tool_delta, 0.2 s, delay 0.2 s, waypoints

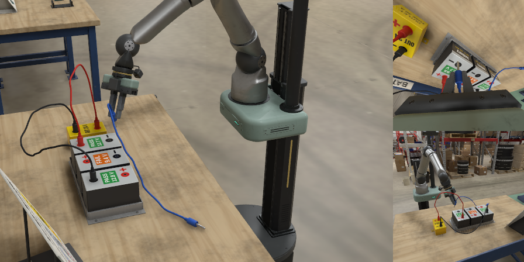R -261 798 1640, -19 90 -39, 90 0 -44, 16. Base. Camera 1824, 0 46 89, 100 0 0

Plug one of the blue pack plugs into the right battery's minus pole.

R479499525509473514484 B500500500
